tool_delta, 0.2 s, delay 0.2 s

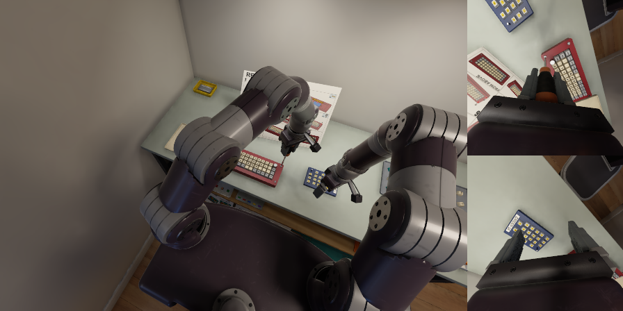R 361 777 295, -1 100 -1, -89 -1 -45, 88. L 215 714 433, 0 100 0, -91 0 -42, 30. Base. Head 24 60. Camera 1751, 0 87 50, 100 0 0

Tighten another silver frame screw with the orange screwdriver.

R500500500 L500500506500500431470 B500500500
